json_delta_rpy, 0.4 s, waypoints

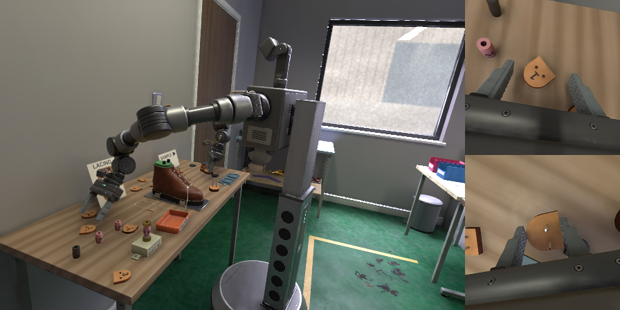R 408 24 64, 23 26 -94, 76 -65 0, 49. L 421 721 57, -5 70 -72, 100 7 0, 79. Base. Camera -401 1191 544, 47 -84 -26, -85 -51 9

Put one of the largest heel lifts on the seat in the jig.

{"right": {"position": {"x": -17.7, "y": -36.0, "z": 0.3}, "rotation": {"roll": -0.3, "pitch": 0.1, "yaw": -27.6}, "grip": 0.36}, "left": {"position": {"x": 0.0, "y": 0.0, "z": -0.1}}}
